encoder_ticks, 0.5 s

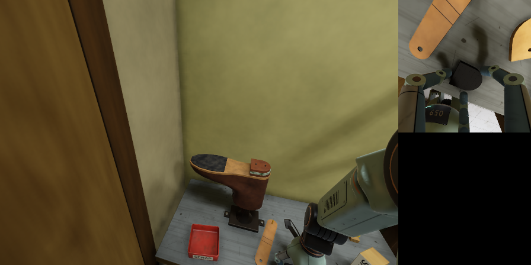R joints 25 12 134 12 25 83, 285 -139 22, 1 1 -100, -48 -88 -2, 61, tips 0 -36 145, 37 20 146, -33 17 146. Torso joints 216. Base. Head -9 29. Camera 66 195 668, 86 -14 -49, -16 -99 0
2331,2185,3576,2187,2330,2994,61,0,-36,145,37,20,146,-33,17,146,216,0,0,2048,1945,2380

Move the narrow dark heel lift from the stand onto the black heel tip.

2292,2015,3567,2166,2384,3057,71,0,-43,146,39,22,146,-38,22,147,216,0,0,2048,1945,2379
